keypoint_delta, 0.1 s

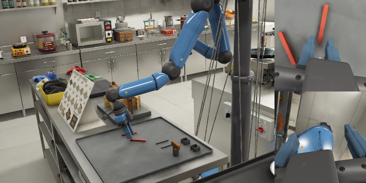R 244 519 2119, -21 97 15, 60 0 80, 94. L -85 680 1394, 30 95 -8, -25 0 -97, 24. Base. Camera 719, -2 31 95, 100 7 0

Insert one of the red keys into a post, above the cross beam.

R500500500 L504513499500501501500501501 B500500500
